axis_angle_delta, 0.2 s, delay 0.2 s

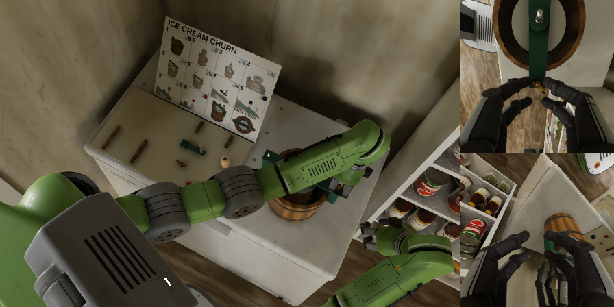R 573 -244 277, 27 36 -89, -80 60 0, 22, tips 18 -19 147, 18 19 147, -18 19 147, -18 -19 147. L 629 -100 256, 0 0 -100, 97 23 0, 16, tips 19 16 146, 18 -16 147, -18 -16 146, -18 16 146. Base. Camera 97 -167 1370, 32 29 -90, 66 -75 0

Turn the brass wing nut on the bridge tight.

right position: 0.0 0.0 0.0; rotation: -0.66 -0.75 0.01 0.1; gripper: 2.2; thumb: 0.0 0.0 0.0; index: 0.0 0.0 0.0; middle: 0.0 0.0 0.0; ring: 0.0 0.0 0.0
left position: 0.0 0.0 -0.6; rotation: 0.00 0.00 1.00 49.1; gripper: 1.5; thumb: 0.0 0.0 0.0; index: 0.0 0.0 0.0; middle: 0.0 0.0 0.0; ring: 0.0 -0.1 0.0
base: 0.0 0.0 0.0
